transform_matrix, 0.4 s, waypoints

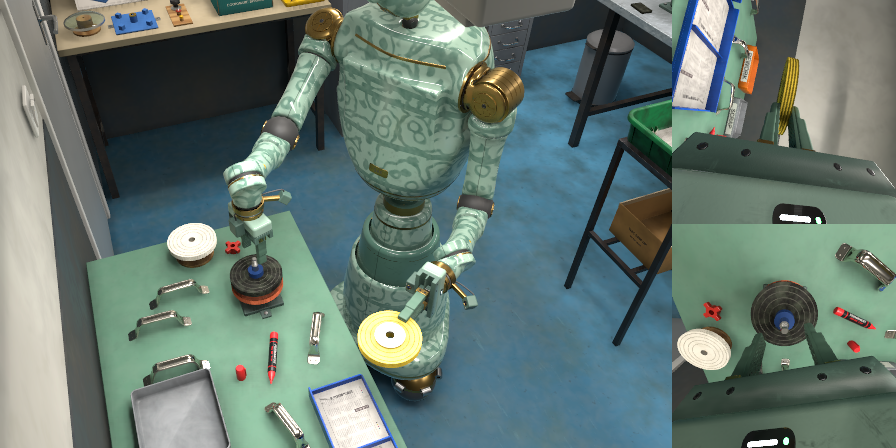R 572 -51 163, 0 0 -100, 25 97 0, 55. L 552 347 203, 100 4 0, 0 0 100, 13. Base. Camera 1256 728 1220, -57 -45 -69, -62 79 0
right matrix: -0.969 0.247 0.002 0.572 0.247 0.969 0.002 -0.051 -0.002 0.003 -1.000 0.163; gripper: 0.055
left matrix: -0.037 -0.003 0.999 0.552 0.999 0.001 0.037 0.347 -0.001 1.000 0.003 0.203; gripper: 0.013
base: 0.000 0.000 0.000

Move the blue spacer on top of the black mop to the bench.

right matrix: -0.969 0.247 0.003 0.574 0.247 0.969 0.002 -0.052 -0.002 0.003 -1.000 0.102
left matrix: -0.037 -0.007 0.999 0.552 0.999 0.001 0.037 0.347 -0.001 1.000 0.007 0.203; gripper: 0.000
